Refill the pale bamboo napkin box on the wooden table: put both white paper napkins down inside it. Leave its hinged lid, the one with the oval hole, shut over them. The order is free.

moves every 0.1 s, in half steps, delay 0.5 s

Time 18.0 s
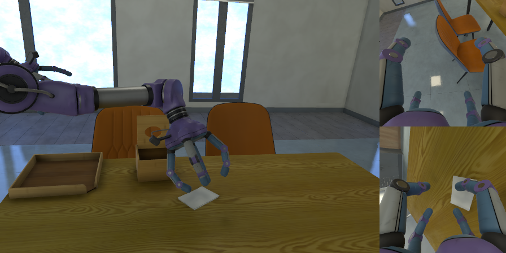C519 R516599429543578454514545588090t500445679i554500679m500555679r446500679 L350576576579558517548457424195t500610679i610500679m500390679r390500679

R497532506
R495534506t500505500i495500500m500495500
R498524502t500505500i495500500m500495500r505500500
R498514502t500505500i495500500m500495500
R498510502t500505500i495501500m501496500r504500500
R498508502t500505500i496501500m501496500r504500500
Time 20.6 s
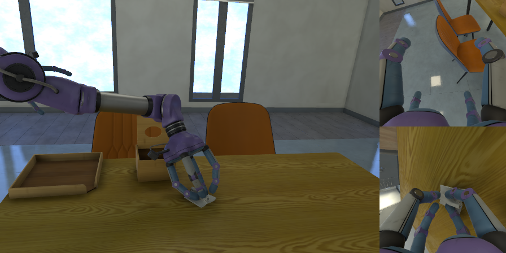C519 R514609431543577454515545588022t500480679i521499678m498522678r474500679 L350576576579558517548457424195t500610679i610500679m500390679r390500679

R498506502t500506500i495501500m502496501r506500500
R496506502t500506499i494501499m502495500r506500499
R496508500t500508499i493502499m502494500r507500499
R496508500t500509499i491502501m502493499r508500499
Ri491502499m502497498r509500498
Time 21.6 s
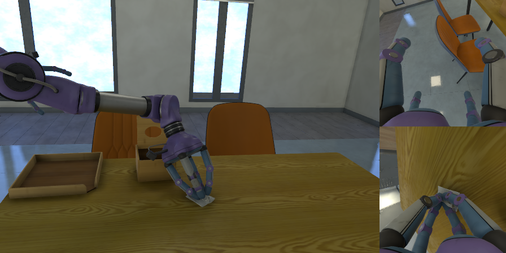C519 R513610433544577454515545588004t500489683i511498683m497512681r485500681 L350576576580558517548457424195t500610679i610500679m500390679r390500679

R498440500500494500500t500521489i474501486m502478487r519499485
R496430502500488500500t500520490
R493422505500480500500r519499488
R489416509498472500500
R485408511498468500500
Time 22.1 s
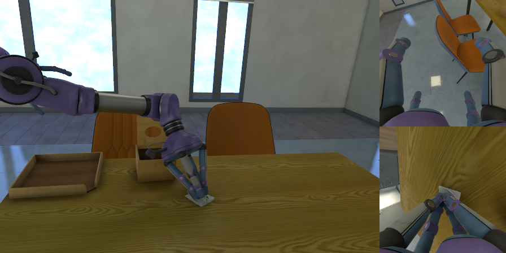C519 R513608433543577454514545588005t500489684i511499684m498514681r491501683 L350576576580558517548457424195t500610679i610500679m500390679r390500679

R481408514500466500500
R478412518500464500500
R474420522498464502500
R469426527498464502500
R465434533500464500500
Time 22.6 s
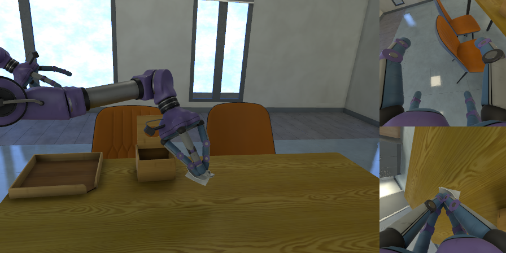C519 R511586434552577463498545589004t500491683i510499684m498514681r491502681 L350576576580558517548457424195t500610679i610500679m500390679r390500679

R460438538500464500500
R451448547500464500500
R445458553500464500500
R440474556500464500500
R438488560500466502500
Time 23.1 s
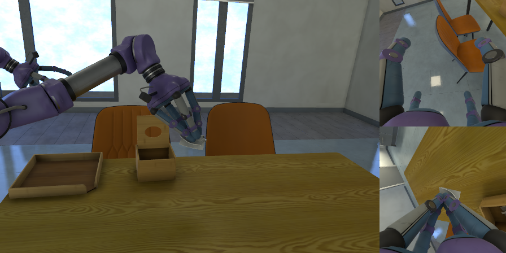C519 R504564441561577481468545584004t500491683i510500684m498514681r491502681 L350576576580558517548457424195t500610679i610500679m500390679r390500679

R440500558500470502500
R447510553500476500500
R456514542500482500500
R467514533500488500500
R480512518500492500500
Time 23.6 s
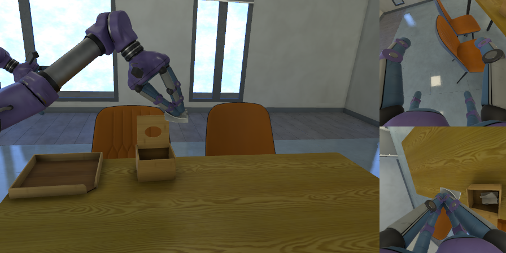C519 R492553454564577501445545570004t500491683i510500684m498514681r491502681 L350576576579558517548457424195t500610679i610500679m500390679r390500679

R491506507
hold
hold
hold
hold
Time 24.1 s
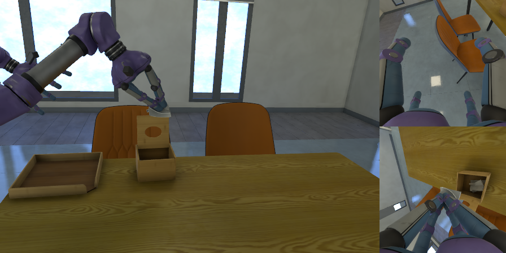C519 R479555467562577513432545557004t500491683i510500684m498514681r491502681 L350576576579558517548457424195t500610679i610500679m500390679r390500679

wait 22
R504520500
R506544503
R506564503
R504572502
R504572500501500508500
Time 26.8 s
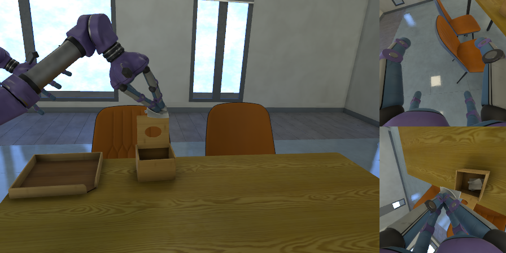C519 R478556468562577514431545556004t500491683i510500684m498514681r491502681 L350576576579558517548457424195t500610679i610500679m500390679r390500679

R504566500502500516500
R504554500502500524500
R502544500503498530500
R502540500503498534500
R500540500502496536500
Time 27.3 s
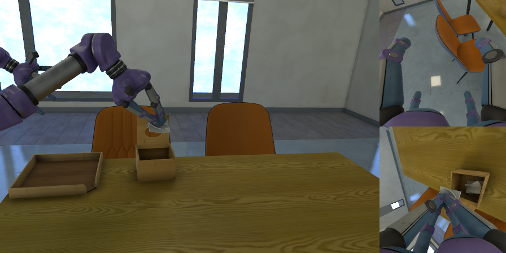C519 R479570469561578514430545556004t500491683i510500684m498514681r491502681 L350576576579558517548457424195t500610679i610500679m500390679r390500679

R498540502503496534500
R498542502501496534500
R500542502501496534500
R500540504503496534500
R500538500503494532500
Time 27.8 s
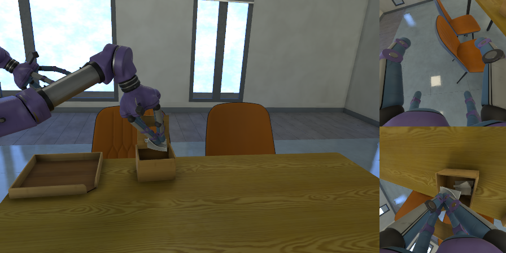C519 R479585469536592517420521556004t500491683i510500684m498514681r491502681 L350576576579558517548457424195t500610679i610500679m500390679r390500679

R500536502503494528500
R500530500502496520500
R498524500501498510500
R500514500500500504500
R500504500
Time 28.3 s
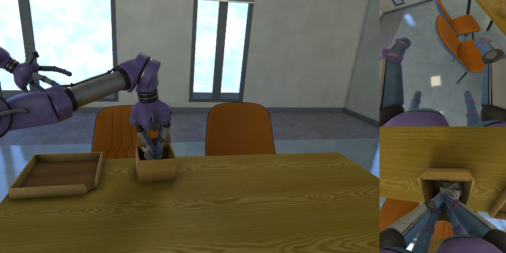C519 R477596470509598519416497553004t500491683i510500684m498514681r491502681 L350576576579558517548457424195t500610679i610500679m500390679r390500679

hold
hold
hold
hold
hold
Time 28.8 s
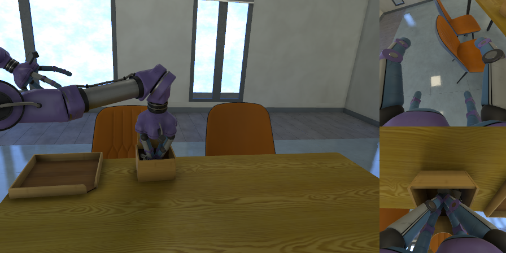C519 R477602470495598520415485551004t500491683i510500684m498514681r491502681 L350576576579558517548457424195t500610679i610500679m500390679r390500679

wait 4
Rt500514493i480500490m502482490r514498491
Rt500503496i494500494m502493494r502498495
Rt500493496i506500496m502503497r490498500
Rt500496495i505500494m502504498r491499499
Rt500492499i511501497m501505499
Rt500495499i508501498
Ri504500500m500501500
Ri499500500
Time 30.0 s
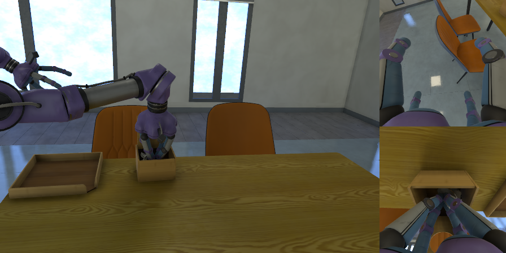C519 R477602470495598520415486551007t500488682i512499682m499515680r488501679 L350576576579558517548457424195t500610679i610500679m500390679r390500679

Ri498500501
hold
hold
R500482500
R500462500
R500444496503502492500
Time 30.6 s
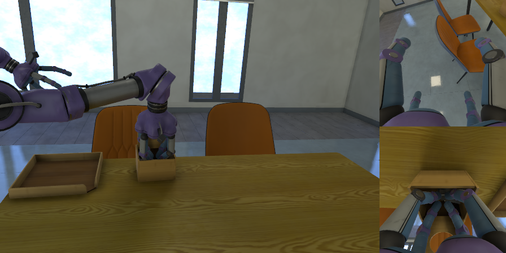C519 R477602470495598520415486551018t500481678i519500679m500519679r481500679 L350576576579558517548457424195t500610679i610500679m500390679r390500679

R501438492508504483500
R499438490508504477500
R497440490511506475500
R497444488510506477500
R499452486508504481500
R501472494503502488500
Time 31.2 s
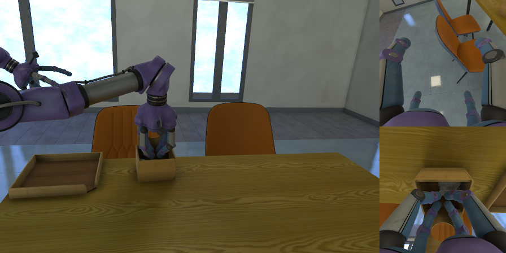C519 R477593469500598522415488552018t500481678i519500679m500519679r481500679 L350576576580558517548457424195t500610679i610500679m500390679r390500679

R500492498
hold
hold
R500500500
hold
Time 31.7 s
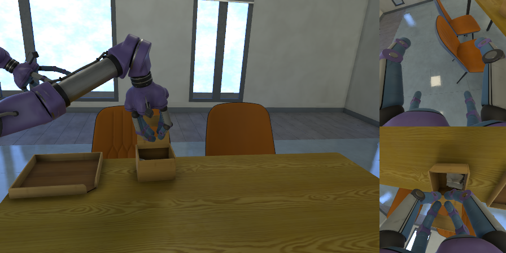C519 R477579467520594529417501555018t500481678i519500679m500519679r481500679 L350576576580558517548457424195t500610679i610500679m500390679r390500679

R500490504502502498500t500488500i512500500m500512500r488500500
R499470510503502492500t500479500i524500500m500524500r476500500
R499454514503504488500t500475500i529500500m500529500r471500500
R498446516503504486500t500480500
R498444520506504484500
R498444524506504484500
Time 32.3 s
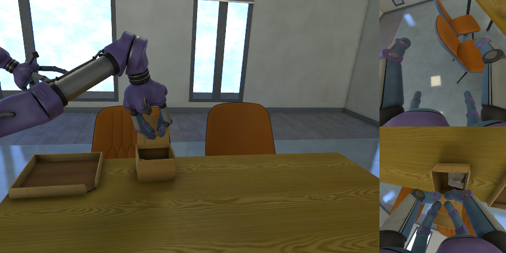C519 R477578467522593529417502556019t500481678i519500679m500519679r481500679 L350576576579558517548457424195t500610679i610500679m500390679r390500679

R493458531506504484500
R490478543506504484500
R487504549503504486500
R488524545503504488500
R491542529503502490500
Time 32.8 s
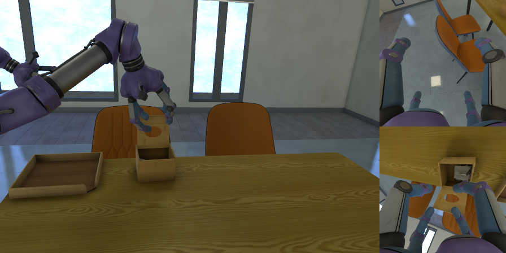C519 R477566470532589531419509558078t500451679i548500679m500549679r451500679 L350576576579558517548457424195t500610679i610500679m500390679r390500679

R497554508
R504548484
R510530463
R511512449
R514502443
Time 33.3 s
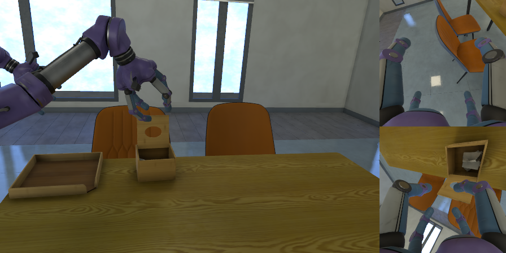C519 R475563482545583533423517562080t500450679i550500679m500550679r450500679 L350576576579558517548457424195t500610679i610500679m500390679r390500679

R516500441
R516506441
R516514443
R513522447
R513530451
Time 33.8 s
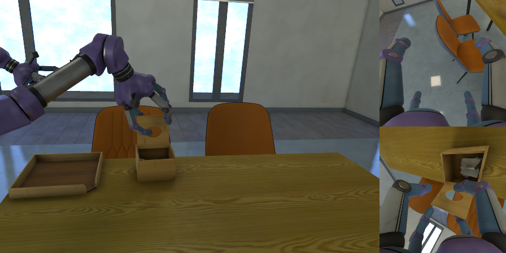C519 R477572474547582534424518562080t500450679i550500679m500550679r450500679 L350576576580558517548457424195t500610679i610500679m500390679r390500679

R511538455
R510544461
R507550467
R507548475
R504542484
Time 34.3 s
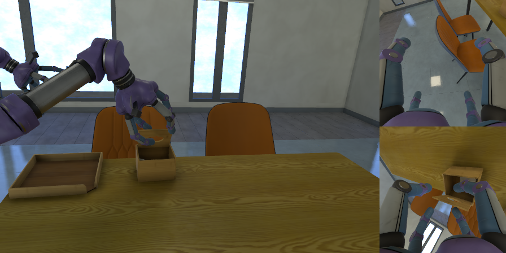C519 R480575459547582534424518562080t500450679i550500679m500550679r450500679 L350576576580558517548457424195t500610679i610500679m500390679r390500679

R503528492
R500512496
hold
hold
hold
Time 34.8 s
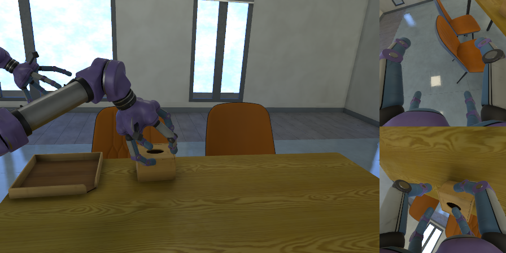C519 R483587450546582534424518562080t500450679i550500679m500550679r450500679 L350576576580558517548457424195t500610679i610500679m500390679r390500679

R498478500t500488500i513500500m500514500r488500500
R494456497500502498500t500476500i525500500m500530500r476500500
R485434492500502496500t500479500m500524500r478500500
R473426485500500496500t500488500m500512500
R464420476500500496500
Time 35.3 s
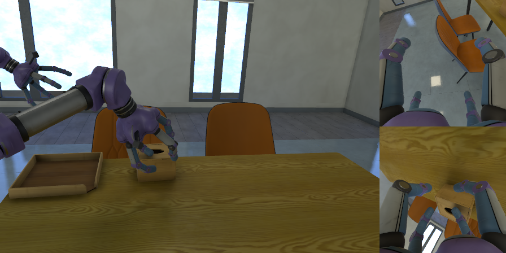C519 R483590450546582534424518562080t500450679i550500679m500550678r450500679 L350576576579558517548457424195t500610679i610500679m500390679r390500679

R455422471502502496500
R451428469502502496500m500499500
R453440471500500496500
R462456476
R472468483
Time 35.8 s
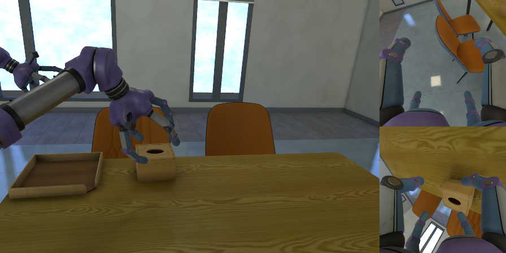C519 R477573446550580534425520563130t500426679i574500679m500575679r426500679 L350576576580558517548457424195t500610679i610500679m500390679r390500679

R483484490
hold
R500500500500500500500
hold
hold
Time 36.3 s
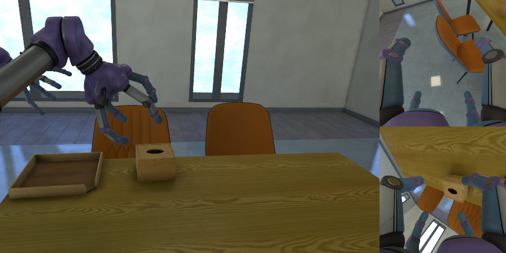C519 R467559440553578534426522564130t500425679i574500679m500575679r426500679 L350576576580558517548457424195t500610679i610500679m500390679r390500679

hold
hold
hold
hold
hold
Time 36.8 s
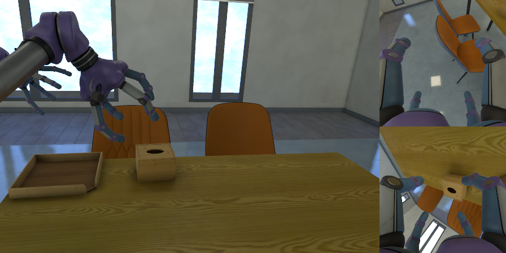C519 R466557439552578534426522564130t500425679i574500679m500575679r426500679 L350576576579558517548457424195t500610679i610500679m500390679r390500679

hold
hold
hold
hold
hold
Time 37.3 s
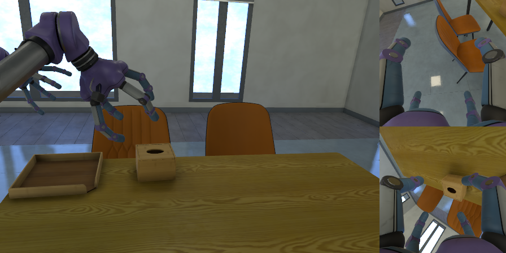C519 R466557439552578534426522564130t500425679i574500679m500575679r426500679 L350576576579558517548457424195t500610679i610500679m500390679r390500679

done
